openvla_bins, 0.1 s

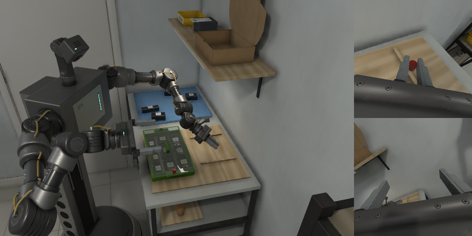R -77 60 983, 97 -8 24, 21 74 -64, 110. L 216 152 1560, 75 65 -4, -46 49 -74, 17. Base. Camera 1919, 0 -84 -55

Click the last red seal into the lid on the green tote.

128 128 128 128 128 128 255 111 120 137 128 131 130 19 128 128 128
